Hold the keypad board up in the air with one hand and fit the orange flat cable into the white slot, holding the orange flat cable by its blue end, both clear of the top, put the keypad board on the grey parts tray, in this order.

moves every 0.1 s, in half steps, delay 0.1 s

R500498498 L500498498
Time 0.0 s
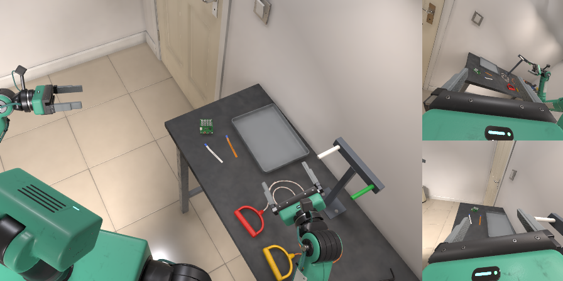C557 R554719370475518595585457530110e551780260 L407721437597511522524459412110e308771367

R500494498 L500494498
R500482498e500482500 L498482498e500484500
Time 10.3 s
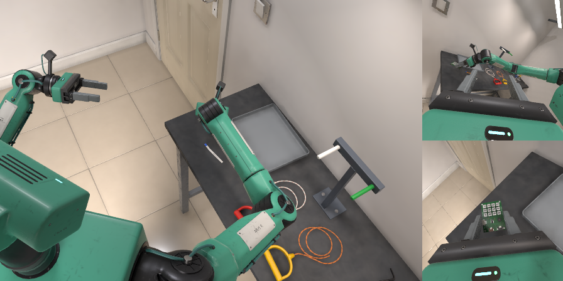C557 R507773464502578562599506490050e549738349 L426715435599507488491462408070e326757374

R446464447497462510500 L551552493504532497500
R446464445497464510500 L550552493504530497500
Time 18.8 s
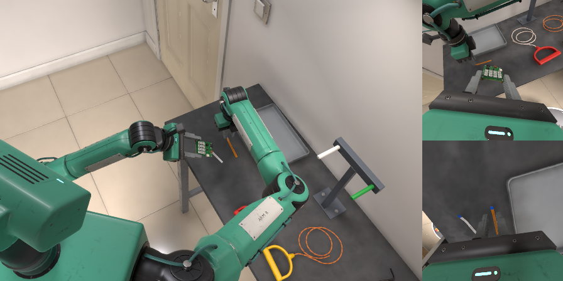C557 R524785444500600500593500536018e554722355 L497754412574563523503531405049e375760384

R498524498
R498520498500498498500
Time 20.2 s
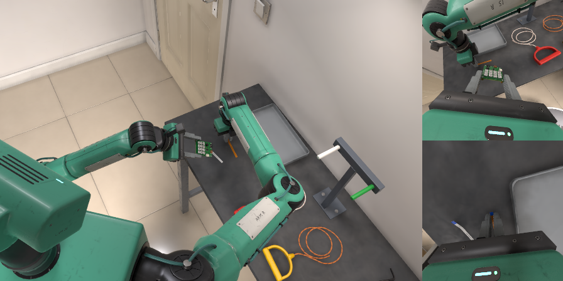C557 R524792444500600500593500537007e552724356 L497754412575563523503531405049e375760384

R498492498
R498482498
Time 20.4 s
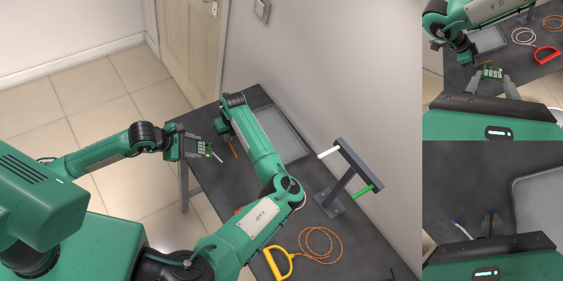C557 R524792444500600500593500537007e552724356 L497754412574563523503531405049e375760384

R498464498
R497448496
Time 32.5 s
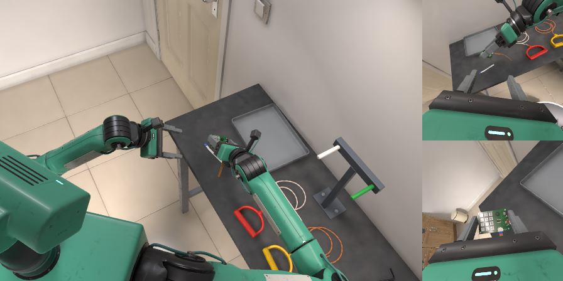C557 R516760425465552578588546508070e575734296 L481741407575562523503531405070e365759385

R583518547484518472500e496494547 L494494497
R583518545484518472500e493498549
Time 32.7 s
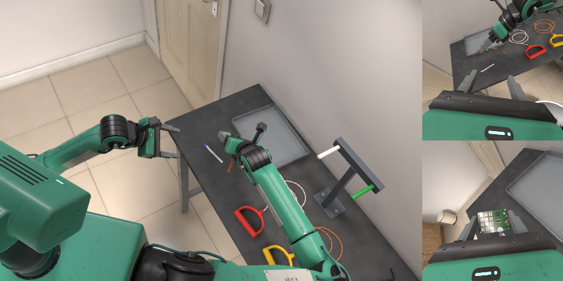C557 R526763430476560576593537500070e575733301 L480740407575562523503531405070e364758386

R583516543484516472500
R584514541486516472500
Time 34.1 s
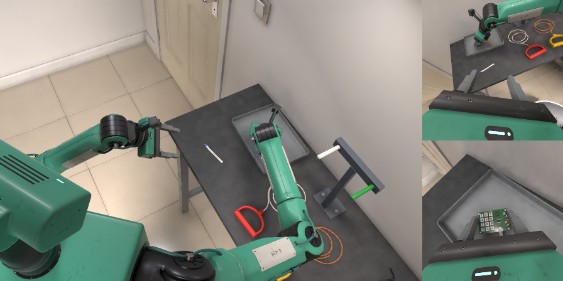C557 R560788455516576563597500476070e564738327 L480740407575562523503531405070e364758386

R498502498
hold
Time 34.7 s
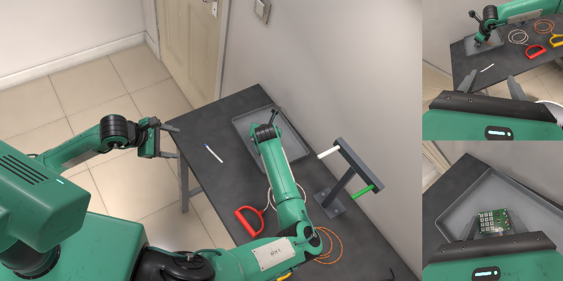C557 R560789455516576563597500476070e563739328 L480740407575562522503531405070e364758386

hold
hold
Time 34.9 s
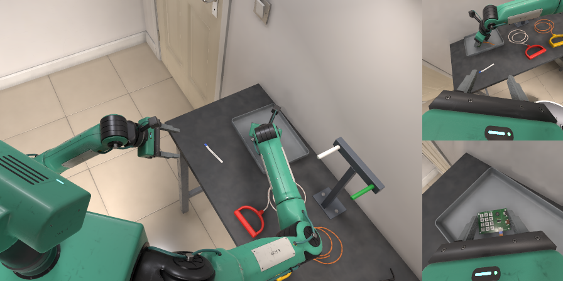C557 R560789455516576563597500476077e563739328 L480740407575562522503531405070e364758386

R498496498
R497494496
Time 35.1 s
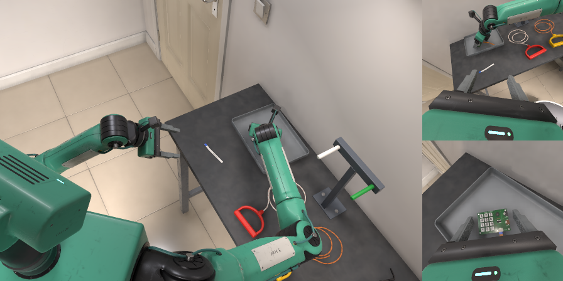C557 R560789455516576563597500476091e563739328 L480740407575562522503531405070e364758386

R497490496
R497480492
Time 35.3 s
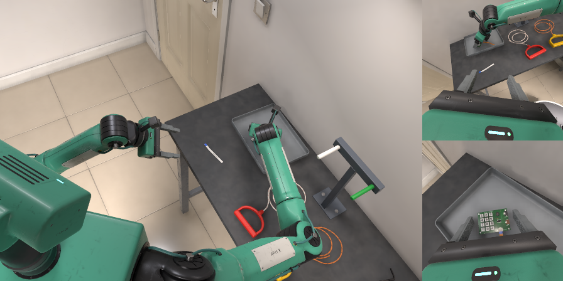C557 R560789455516576563597500476091e563739328 L480740407575562522503531405070e364758386

R496470488
R494456483
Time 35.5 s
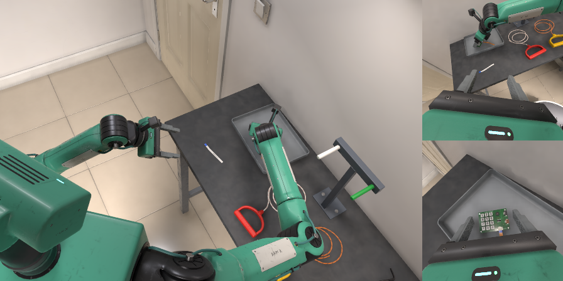C557 R560786454516576563597500476091e564738327 L480740407575562522503531405070e364758386

R491442477
R490428469
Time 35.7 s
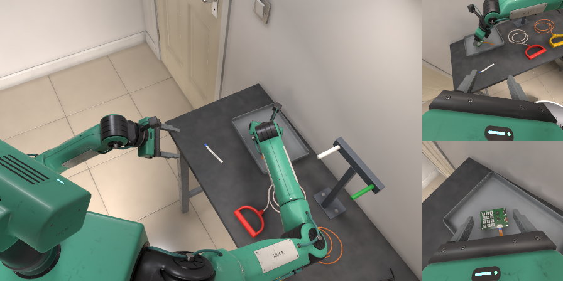C557 R559781452516576563597500476091e566737326 L480740407575562522503531405070e364758386

R488422461e529468478
R488424459
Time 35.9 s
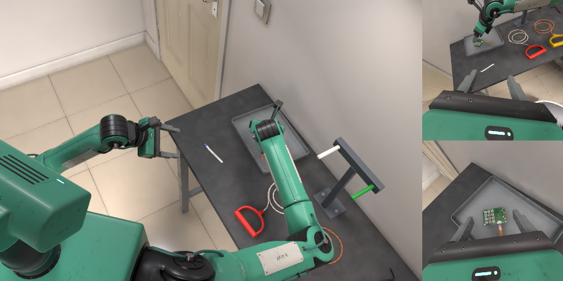C557 R559773448516576563597500476091e568734323 L480740407575562522503531405070e364758386

R489434463
R490450473
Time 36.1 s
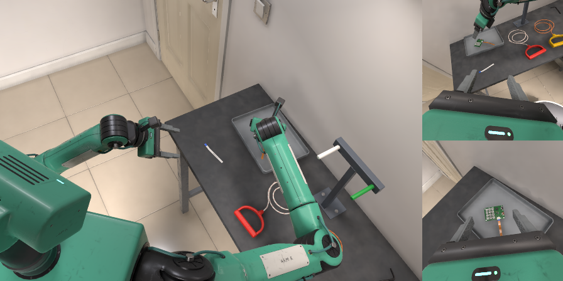C557 R558765444516576563597500476091e572730320 L480740407575562522503531405070e364758386

R494466483
R495482491
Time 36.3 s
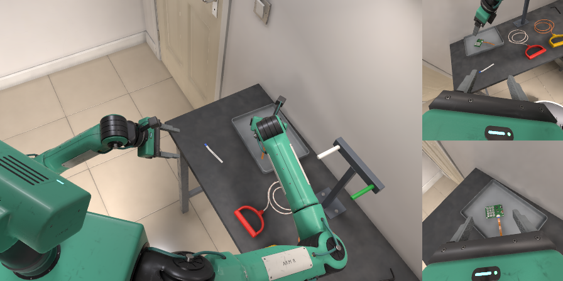C557 R557760441516576563597500476091e574728318 L480740407575562522503531405070e364758386

hold
hold
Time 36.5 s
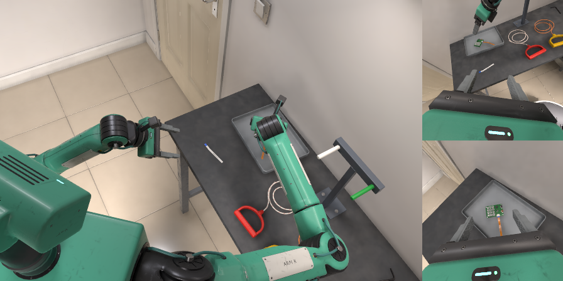C557 R557759441516576563597500476091e574728317 L480740407575562522503531405070e364758386

R498496498
hold
hold
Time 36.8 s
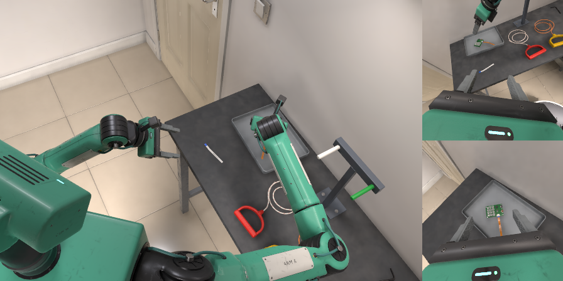C557 R557759441516576563597500476091e574727317 L480740407575562522503531405070e364758386

hold
hold
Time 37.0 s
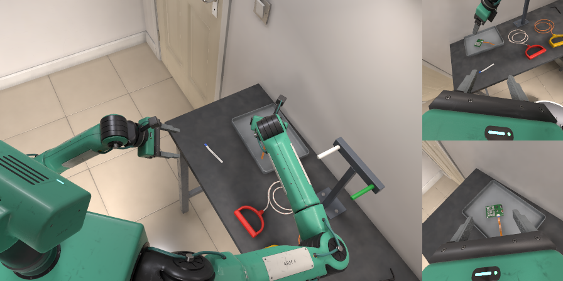C557 R557759441516576563597500476091e574727317 L480740407575562522503531405070e364758386

hold
hold
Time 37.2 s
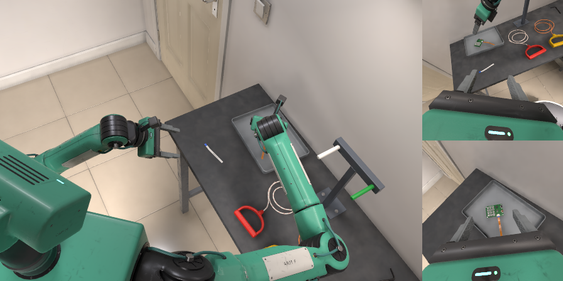C557 R557759441516576563597500476091e574727317 L480740407575562522503531405070e364758386

hold
hold
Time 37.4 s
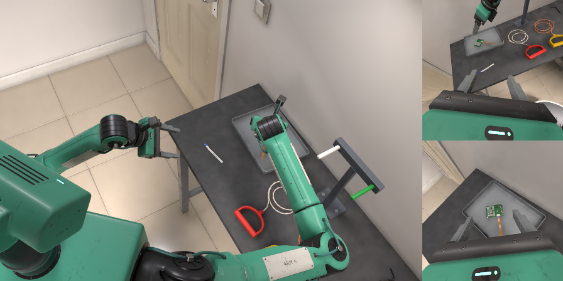C557 R557759441516576563597500476091e574727317 L480740407575562522503531405070e364758386

done
